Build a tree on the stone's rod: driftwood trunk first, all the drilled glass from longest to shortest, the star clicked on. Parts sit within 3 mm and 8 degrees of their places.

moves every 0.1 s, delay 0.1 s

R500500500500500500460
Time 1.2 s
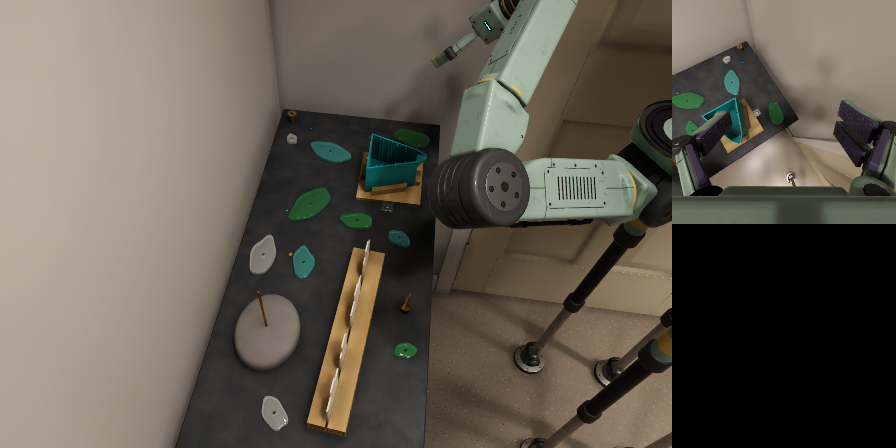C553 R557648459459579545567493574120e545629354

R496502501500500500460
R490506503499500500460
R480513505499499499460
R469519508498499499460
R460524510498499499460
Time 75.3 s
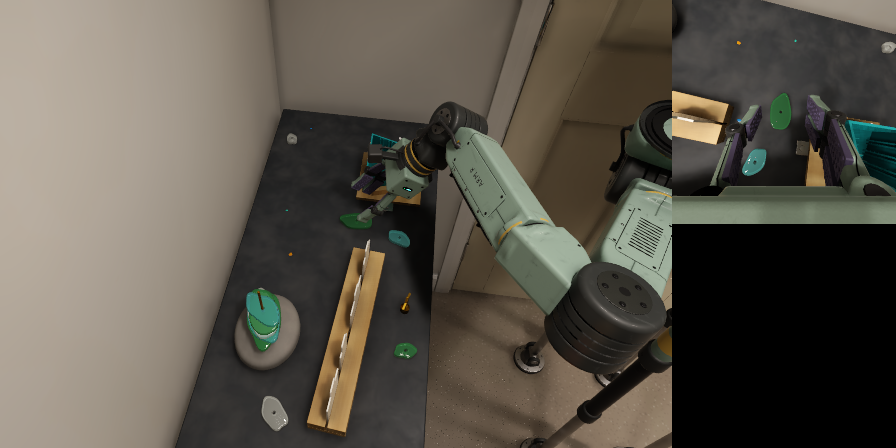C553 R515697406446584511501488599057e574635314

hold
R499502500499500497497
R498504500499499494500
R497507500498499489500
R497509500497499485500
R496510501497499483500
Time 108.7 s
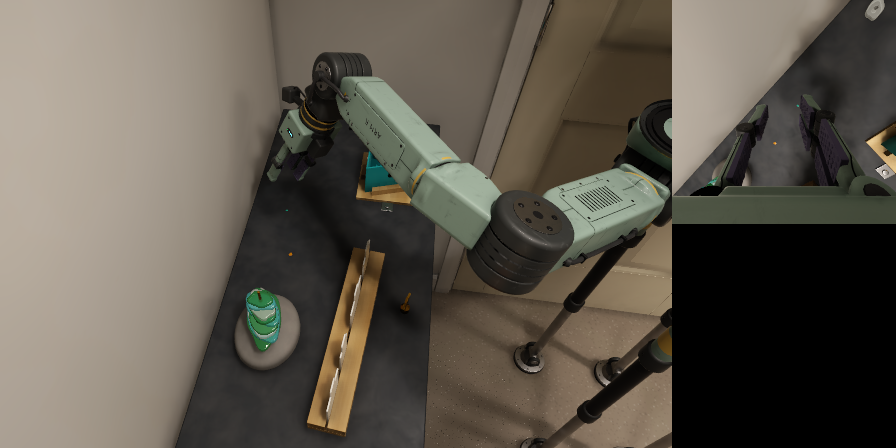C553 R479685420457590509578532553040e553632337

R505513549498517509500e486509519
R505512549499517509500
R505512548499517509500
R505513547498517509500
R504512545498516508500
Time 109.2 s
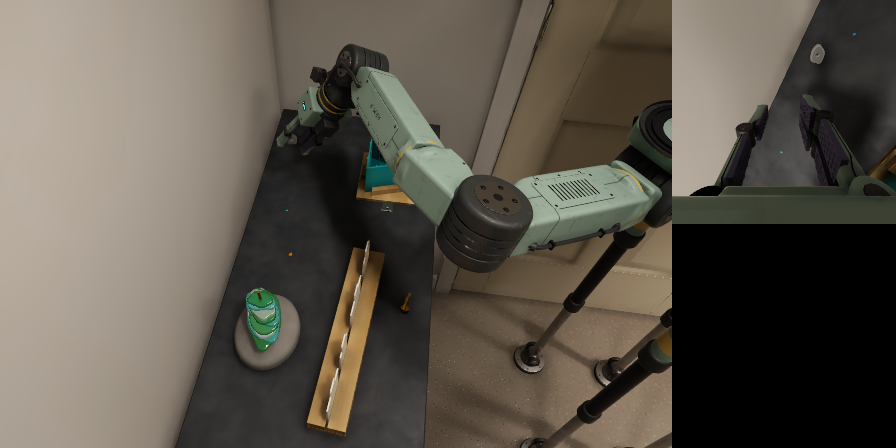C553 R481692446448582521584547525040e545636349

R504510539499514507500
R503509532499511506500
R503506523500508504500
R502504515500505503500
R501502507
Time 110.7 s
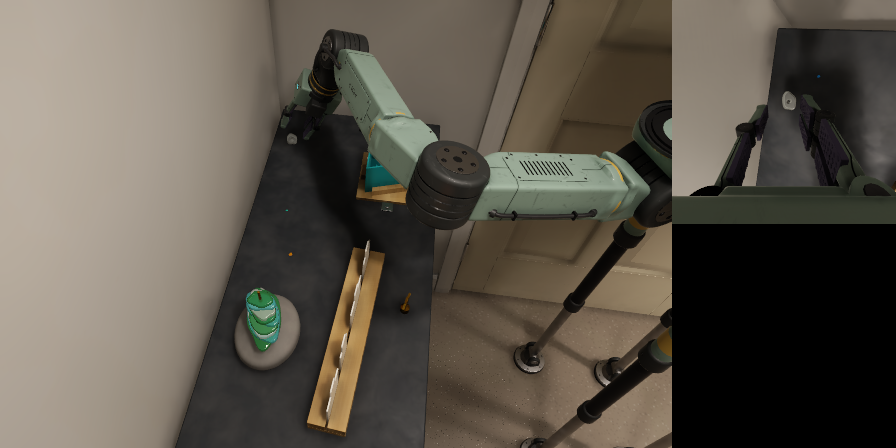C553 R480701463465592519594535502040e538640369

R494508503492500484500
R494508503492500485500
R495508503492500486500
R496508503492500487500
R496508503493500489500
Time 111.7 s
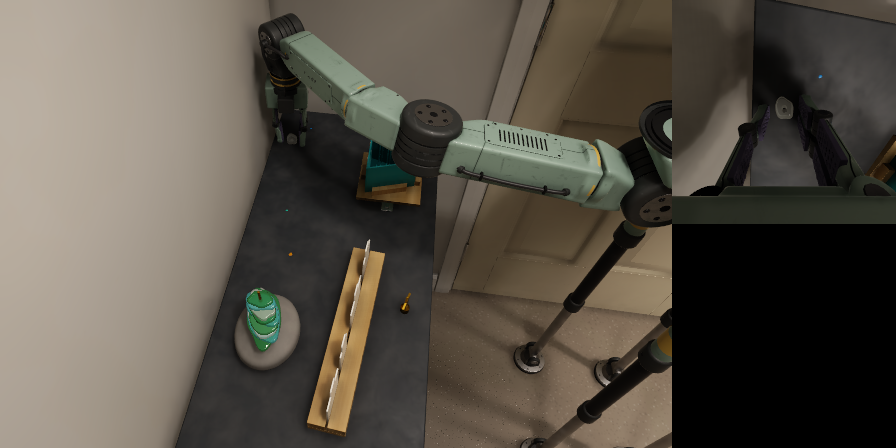C553 R476710465500600500600500499029e536648397

hold
hold
R500493500500500500496
R500485497500498500500
R500478487500494500500
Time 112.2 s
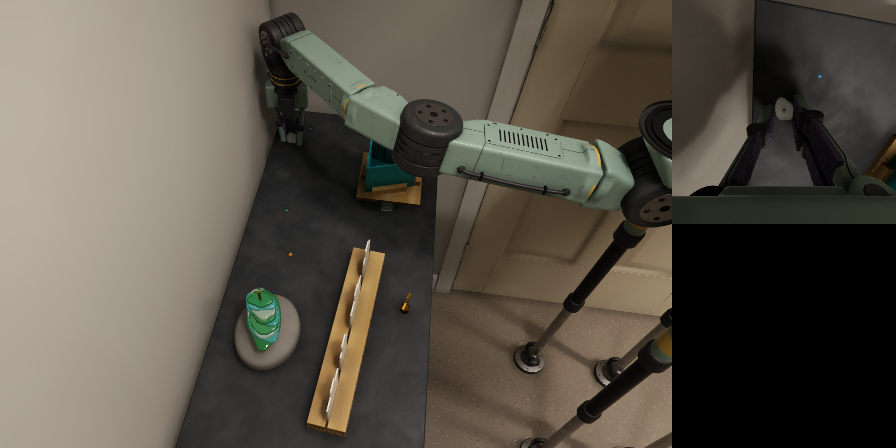C553 R476707465500600500600500500022e536647397

R500475474500489500500
R499476464500484500500
R499479460500482499500
R500481459500481499500
R500481458500481500500
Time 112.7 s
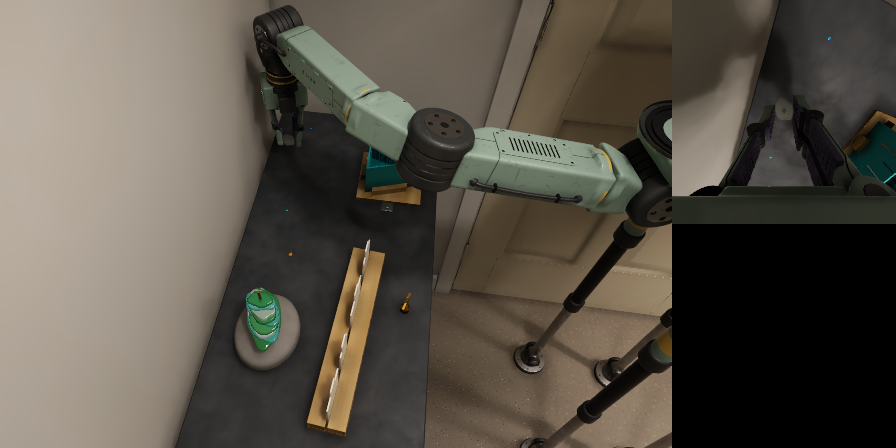C553 R476695447499600500596500528022e537639380

R500481458500481500500
R500481459500482499500
R500482458500481499500
R500483458500481499500
R500484457500481499500
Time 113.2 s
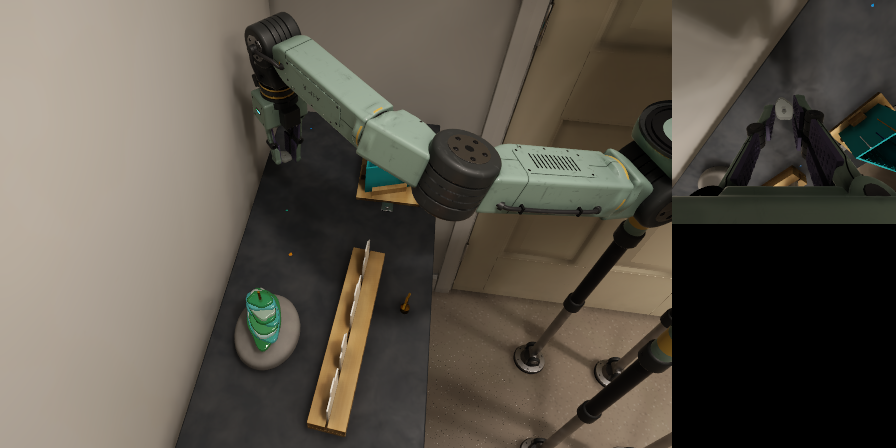C553 R476685424499600501581500559022e542632362

R500486458499482500500
R500487457499482500500
R500487456500481500500
R500488455500480499500
R500489456500481499500
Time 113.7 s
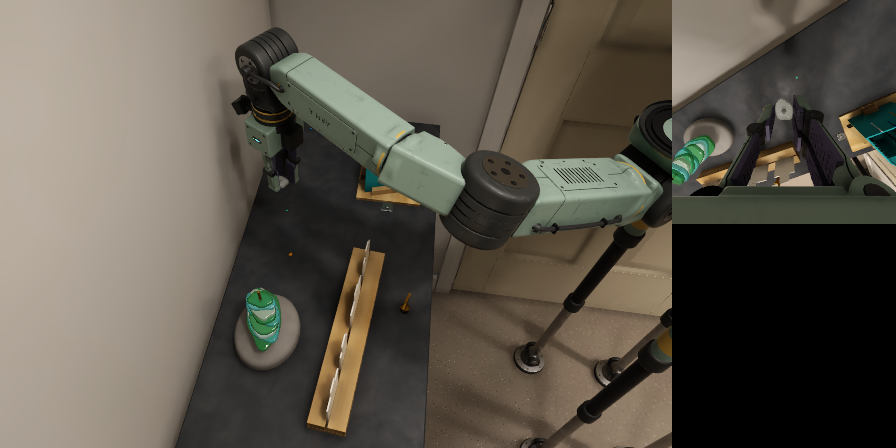C553 R477678403499600500559500581022e547628350

R499491456500482500500
R500491456500482500500
R500492455500481500500
R500493455500481500500
R500493455499481499500
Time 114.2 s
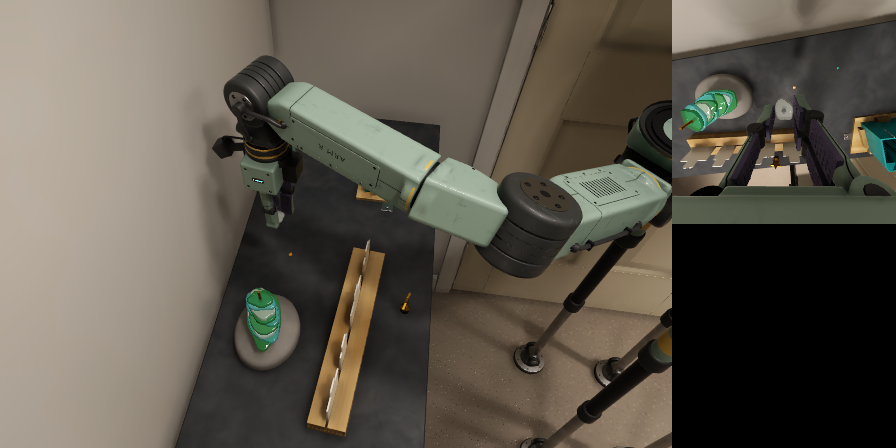C553 R477673377499600501524500597022e557625336

R500493454499481499500
R500493455500481500500
R500493456500482500500
R500494462500484500500
R500495468499487500500
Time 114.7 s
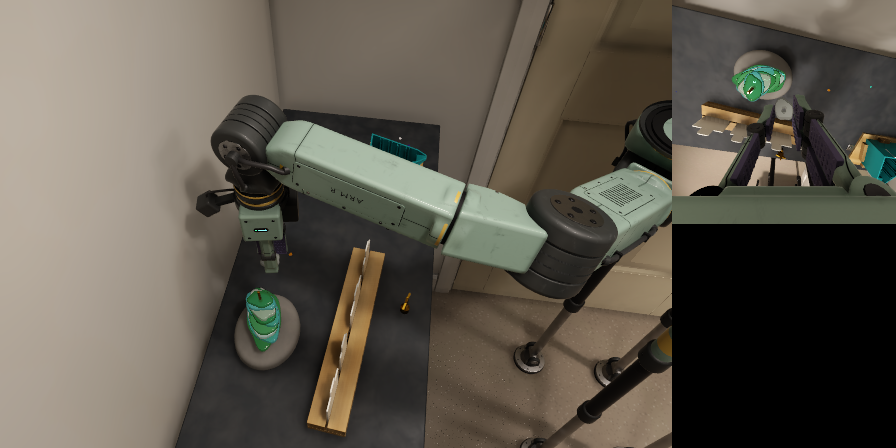C553 R477670354500600501490499600022e563623330

R500497478499491500500
R500497485500494500500
R500499493500497500500
hold
hold
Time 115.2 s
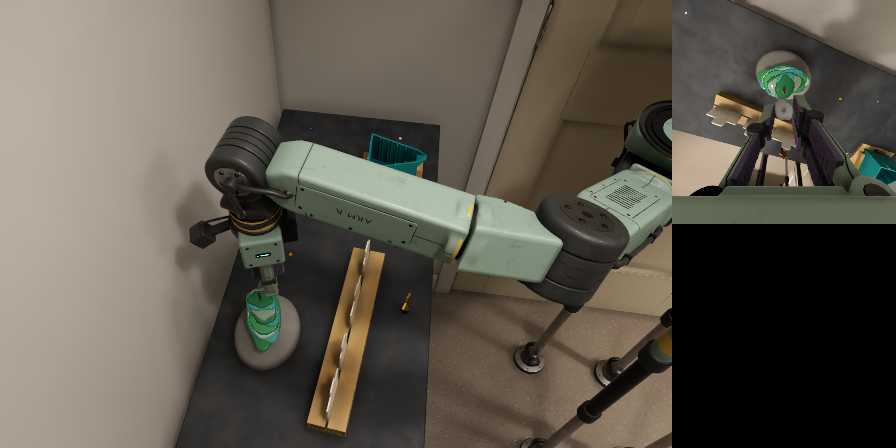C553 R477669347500600500481500598022e564623328

hold
R493502499
R487505498
R489510498
R494512499
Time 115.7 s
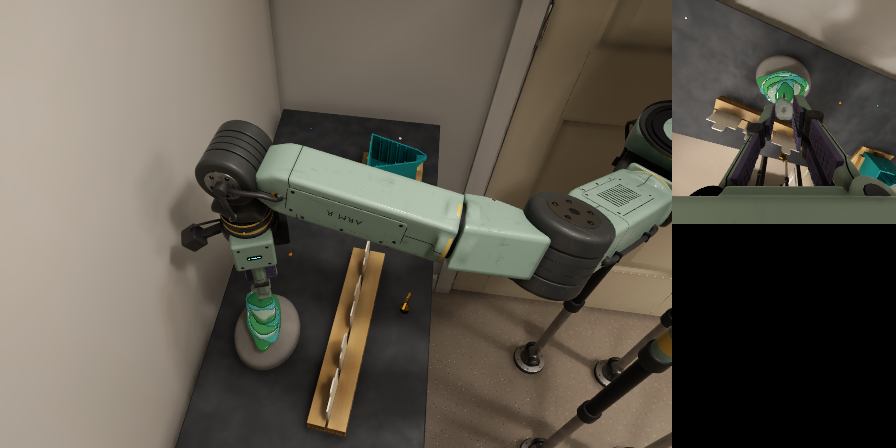C553 R473671347501600500481500598022e561625331

R498510500
R499508500
R500505500
hold
hold
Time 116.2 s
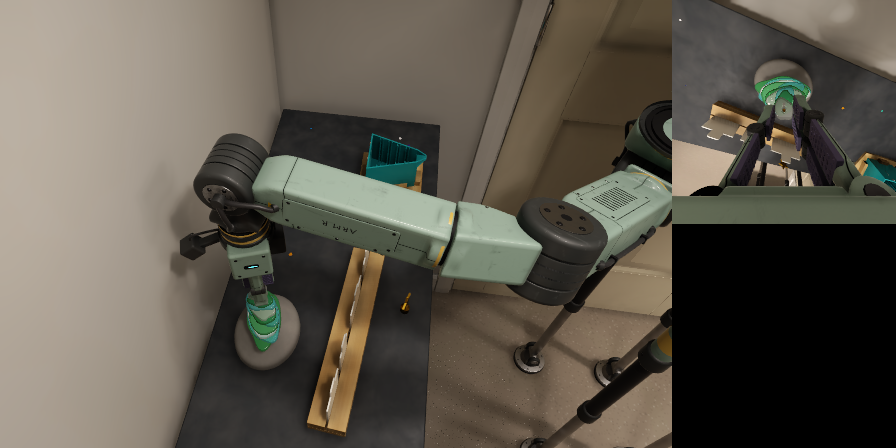C553 R473674346500600500481500598022e560626330

R500504500
R500507500
R500508500
R500506500500500500516
R500504500
hold
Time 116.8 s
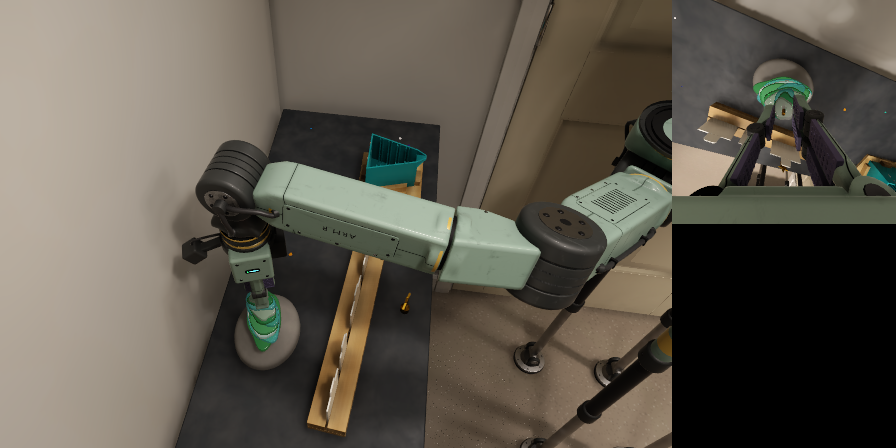C553 R473677347500600500481500598024e561628329

hold
hold
hold
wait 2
R501493500
R504487501499498501484
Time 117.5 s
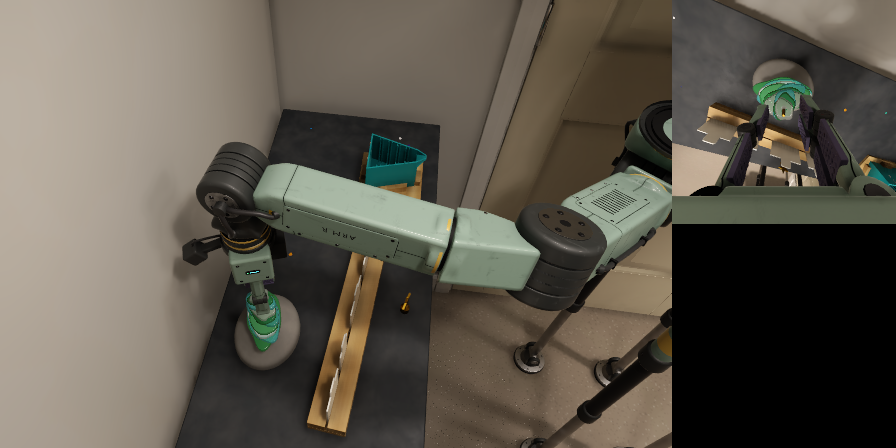C553 R473677347500600500481500598038e561627329

R515484504498494503500
R528488507496489505500e528490477
R537493509495486507500e533498469
R540497510494485508500e533500471
R540501510494484507500e529503476
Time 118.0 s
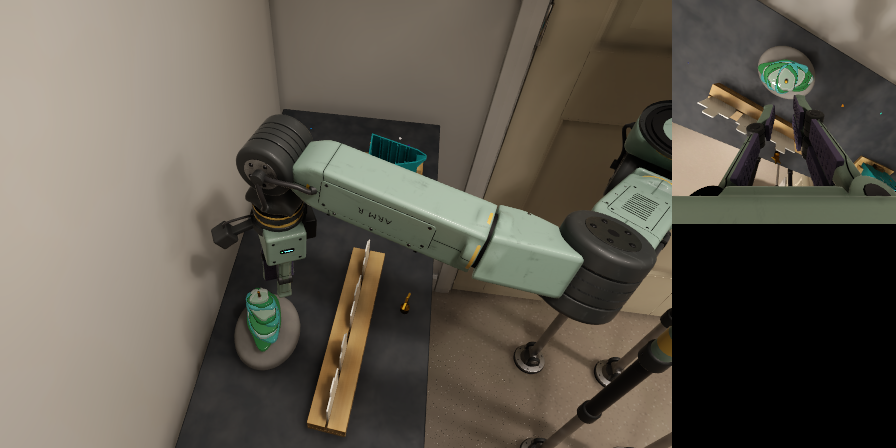C553 R485672350492599493464504593022e575623318

R540502510494484507500e527501481
R540505510495484507500e524500485
R538508509495484507500e518505487
R537513509494484507500e514505490
R535516509494484507500
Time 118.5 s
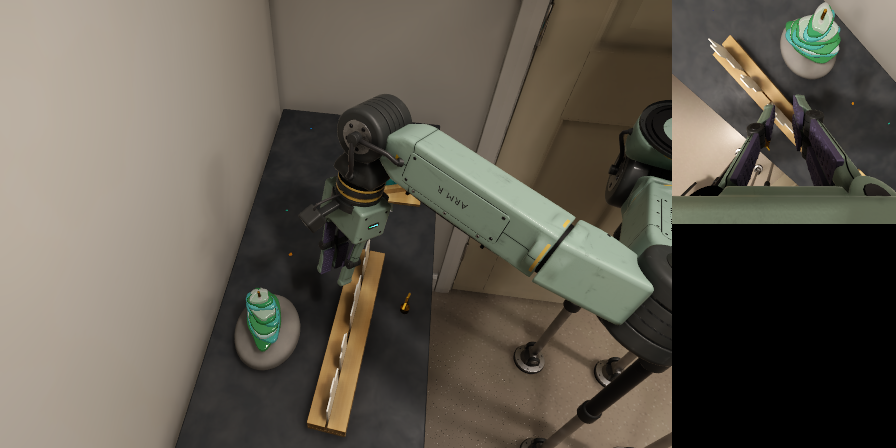C553 R506674355481596478438506578022e587625310

R535519508494484507500
R533521508495484507500
R532525507495484507500
R531526507494485507500
R527524506495486506500
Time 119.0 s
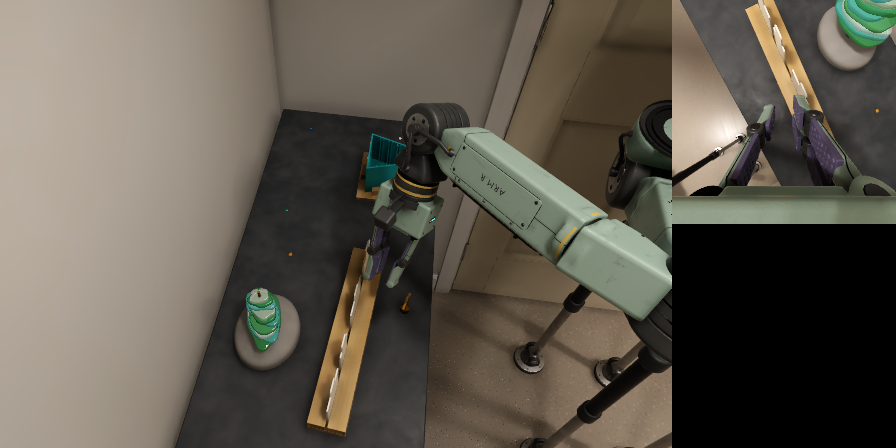C553 R524685359477589461418503557022e590621310

R522521506496488505500
R516514504497491503500
R510509503498495502500
R505505501
R502502500500499500500
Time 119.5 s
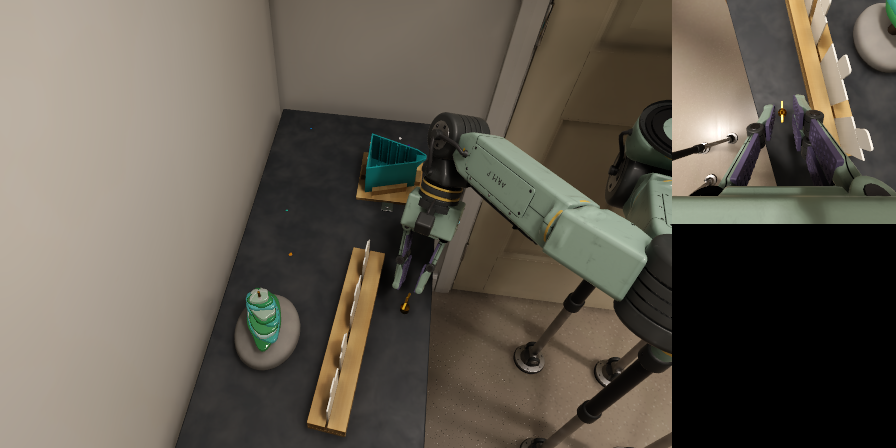C553 R533694362477585452409500542022e586620313

R500500500
hold
hold
hold
R499508498
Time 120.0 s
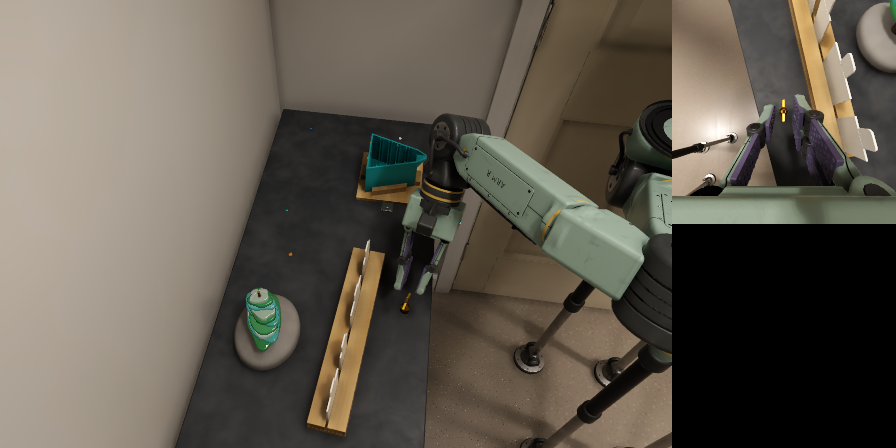C553 R533694362477585452409500542022e586620313

R498517496
R498522495
R498521496
R499519497
R500514499
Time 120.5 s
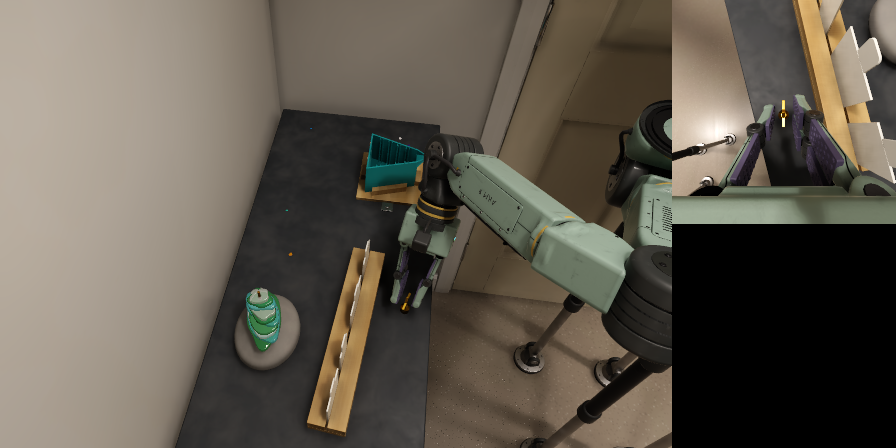C553 R532704359478585452409500542022e584624312

R500507500
hold
hold
R500500500500500500478
hold
hold
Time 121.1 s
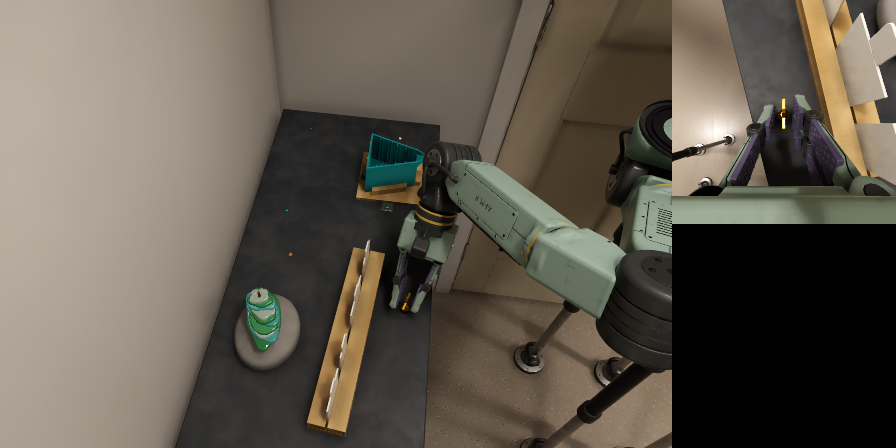C553 R532706359478585452409500542019e583625312

hold
hold
hold
hold
hold
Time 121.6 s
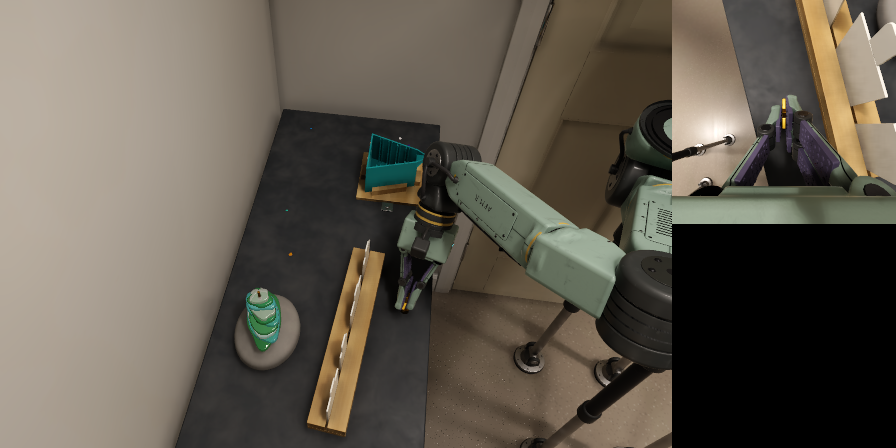C553 R532706359478585452409500542004e583625312

hold
hold
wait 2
R499492500
R497482500500501500500e506497498
R491469499500505500500e510505492
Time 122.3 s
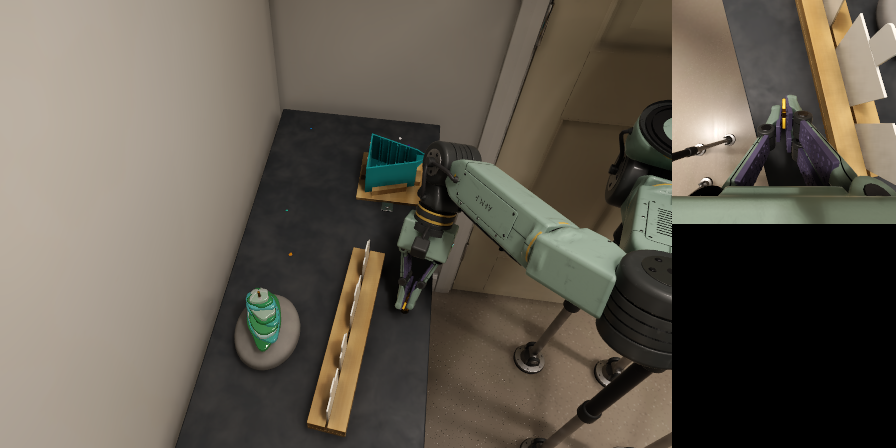C553 R532703359477585452409500542003e584624311

R484459497500510500500e514503491
R477453496500514500500e516494495
R472451495499516500500
R467452495500517500500
R463455494500518500500
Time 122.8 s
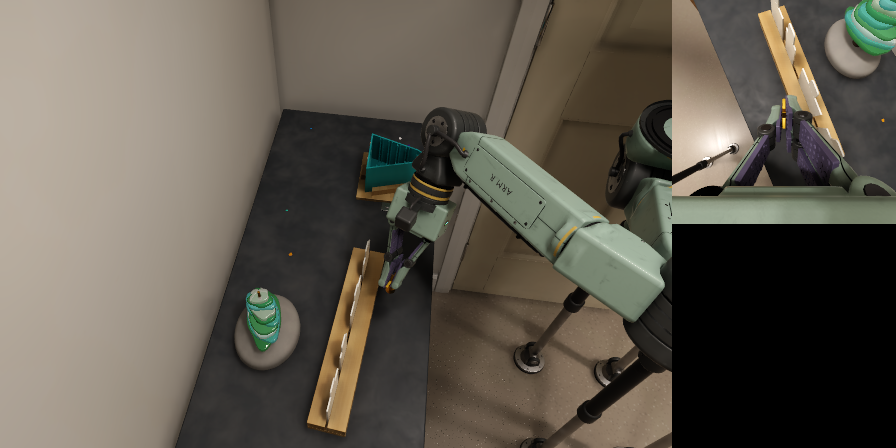C553 R523683358469585457419500558003e591623309

R457462493500519501500
R451470493499520501500
R448481493499519501500
R447489492500518501500
R454496493500515501500
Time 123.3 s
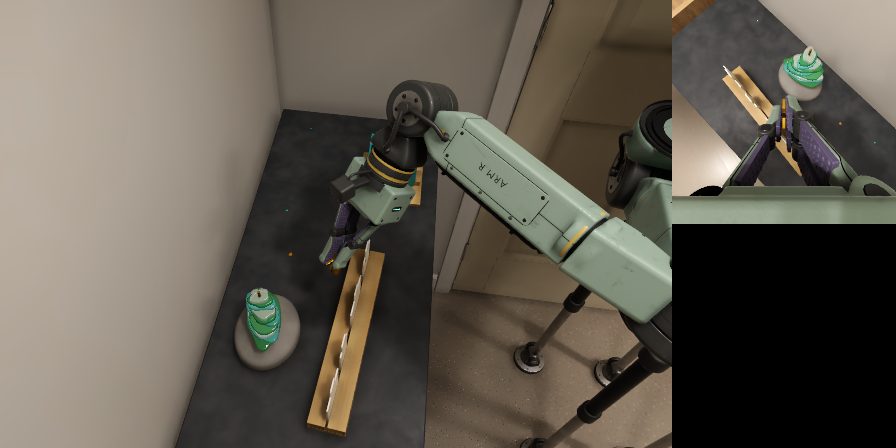C553 R497664354456585471446501584003e587624310

R462499494500512501500
R474501497500508501500
R483501498500505501500
R492501499
hold
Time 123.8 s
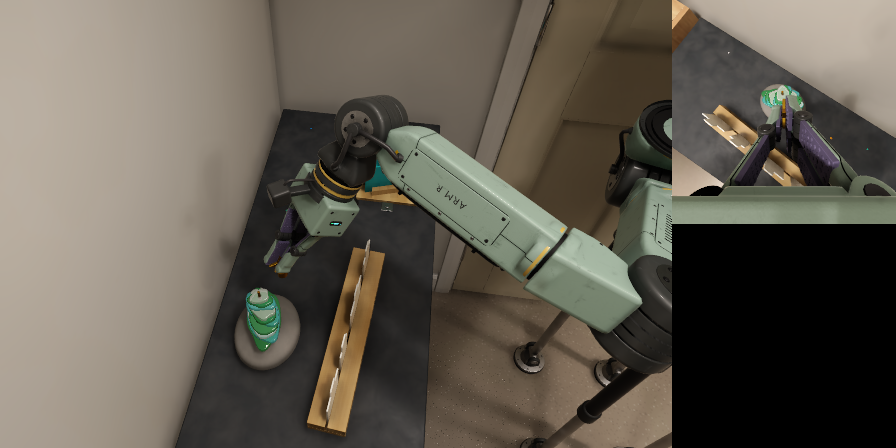C553 R482664352452585479460500592003e582627311

hold
R495502497
R488503493
R482505490
R481506489
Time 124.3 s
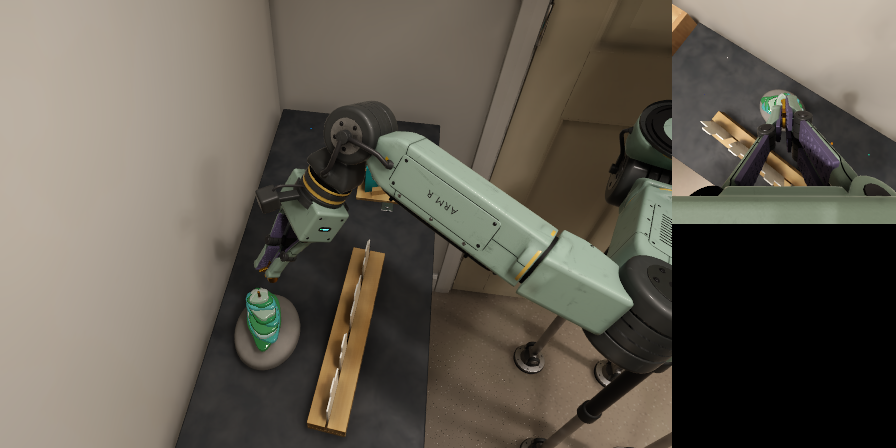C553 R477665349452585479460500592003e580629312

R487508492
R494508497
R499505499
hold
hold
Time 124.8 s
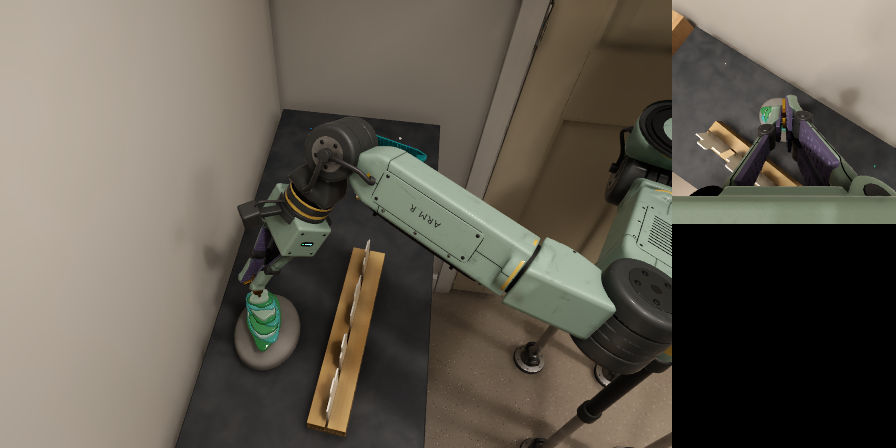C553 R473668347451585479460500592003e578631312

hold
R500502500
R500504500
R500505500
R500505500
hold
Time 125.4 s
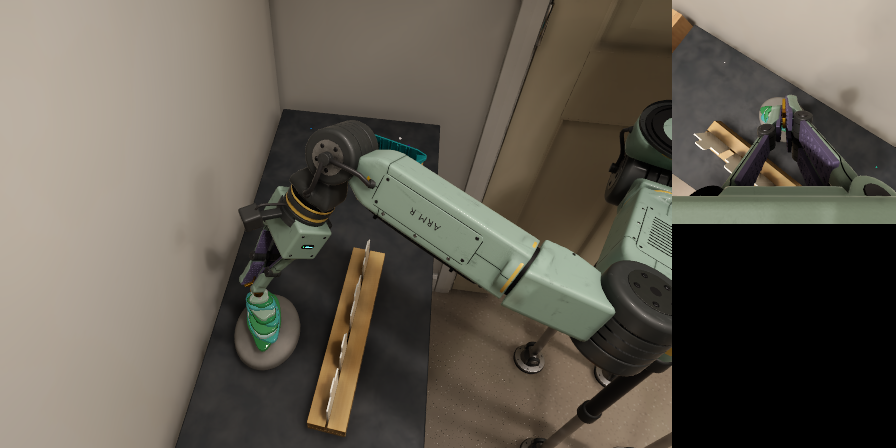C553 R473670347451585479460500592003e578632312

hold
hold
R500502500
R500504500
R500506500
R500506500
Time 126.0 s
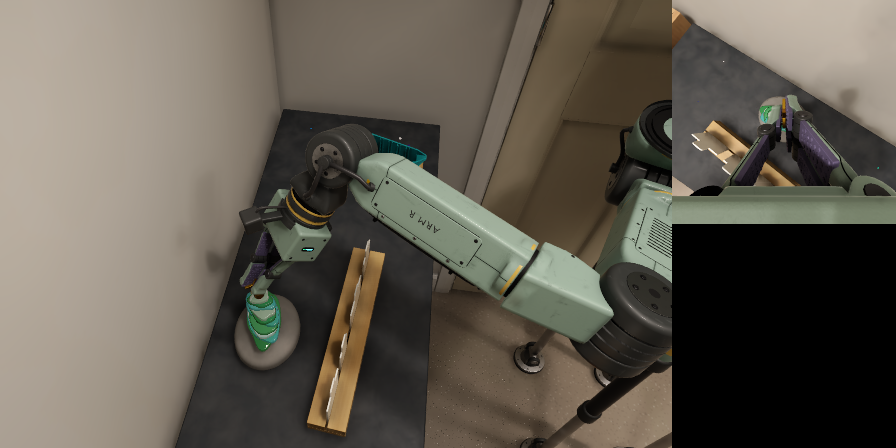C553 R473671347451585479460500592003e579632312

R500508500
R500511500
R500513500
R500514500
R499514500
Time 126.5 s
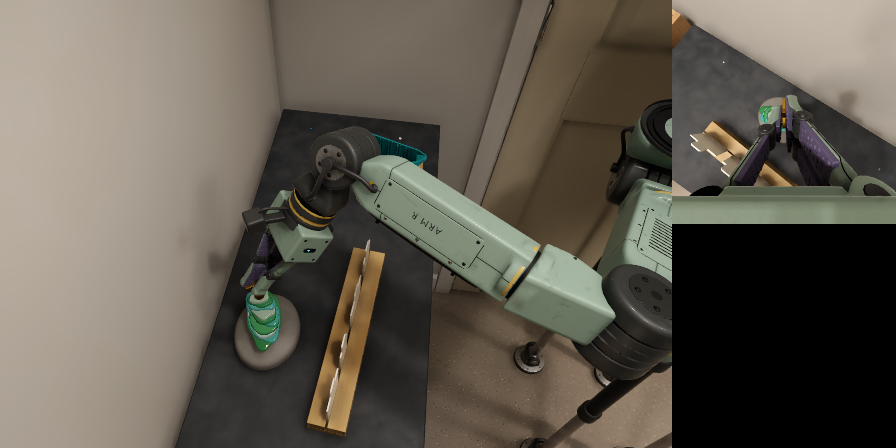C553 R473671347450584479460500592003e579633311

hold
R499510500
R499506500
R499502500
R500499500
R500498500
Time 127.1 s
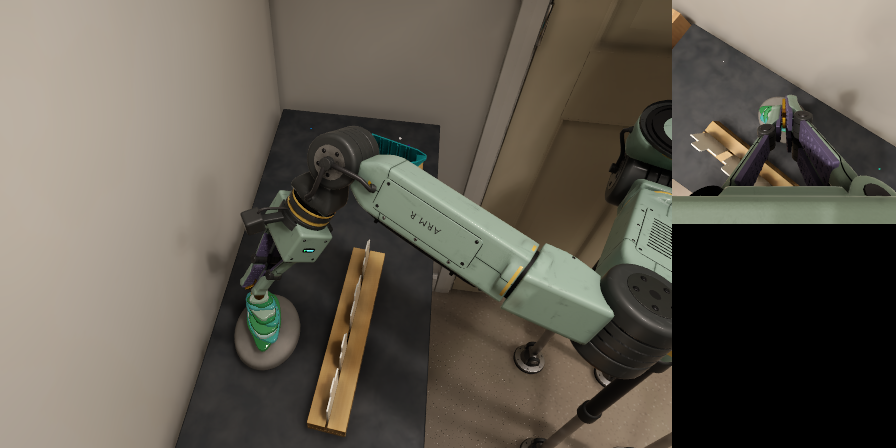C553 R473671347451584479460500592003e579632311

hold
hold
R500499500
R500500500500500500522
hold
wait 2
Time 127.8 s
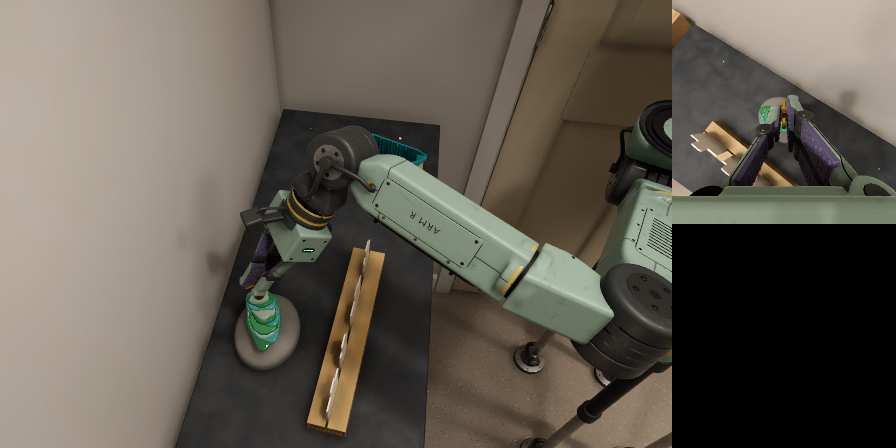C553 R473671347451584479460500592014e579632312

hold
hold
R500499500500500500532
R503496501
R506490503500500500540
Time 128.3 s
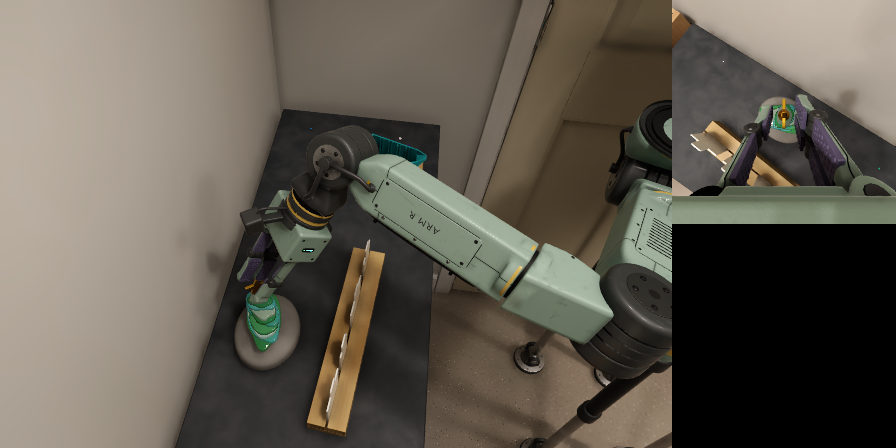C553 R473671347451585479460500592029e579632312

R512482505500500500540
R518476507500500500539
R528471508
R534470508
R533473508e516492495
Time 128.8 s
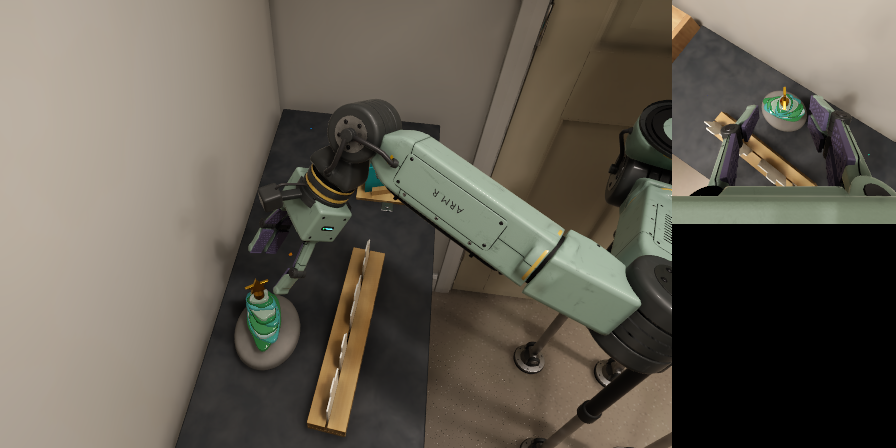C553 R483659350451584479460500592072e586625310

R528479507e507506494
R521486505e503508495
R513491503
R506496502500500499500
hold
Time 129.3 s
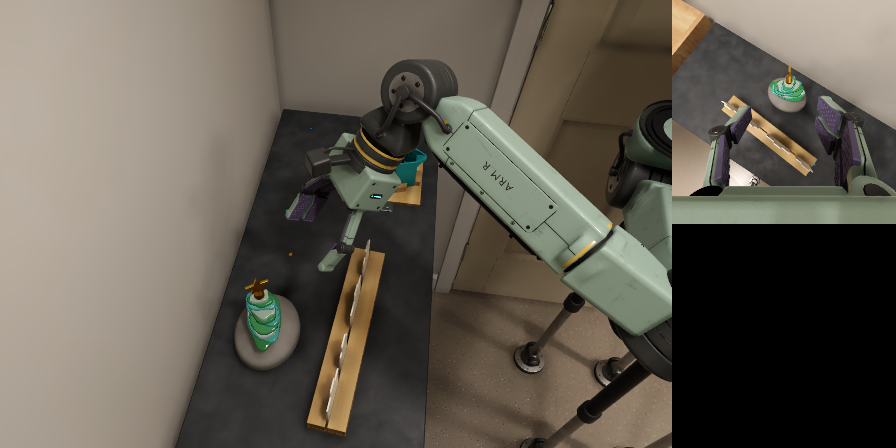C553 R495650353451584479460500592081e589626308

hold
hold
hold
hold
hold
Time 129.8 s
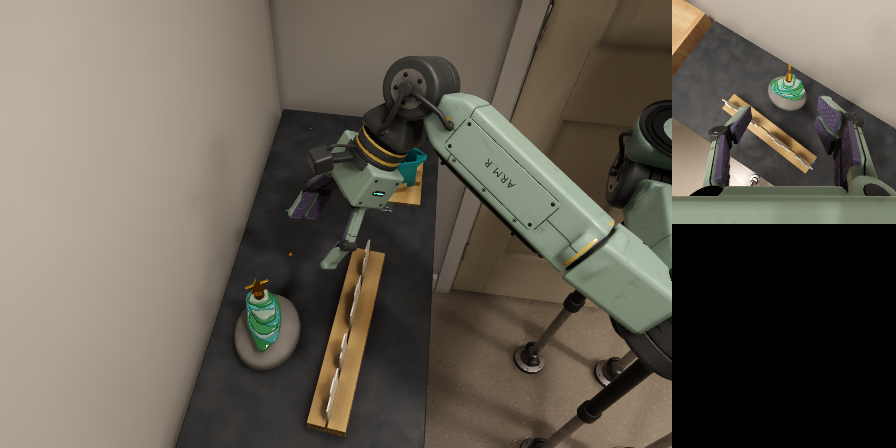C553 R495651353451585479461500592081e589626308

hold
hold
hold
hold
